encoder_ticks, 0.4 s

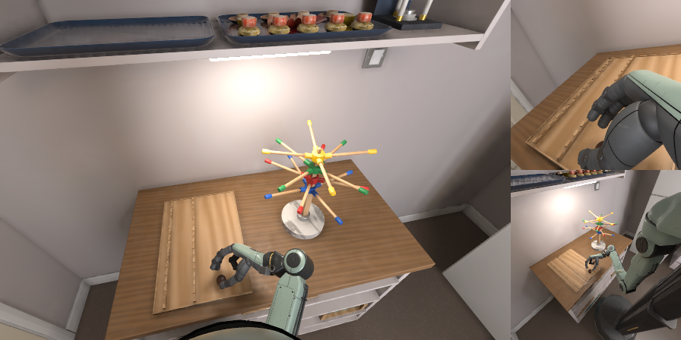R joints 34 -5 112 65 -103 -12, 424 38 84, -22 78 -59, 96 28 0, 43, tips 19 25 149, 31 87 150, 8 88 150, -14 49 79. Torso joints 696. Base. Head -11 43. Camera 111 -16 821, 72 -14 -68, -19 -98 0
2430,1986,3323,2784,871,1913,43,19,25,149,31,87,150,8,88,150,-14,49,79,696,0,0,2048,1923,2538

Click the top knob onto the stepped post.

2430,1979,3301,2777,886,1889,43,19,25,149,31,87,150,8,87,150,-14,49,80,696,0,0,2048,1923,2539
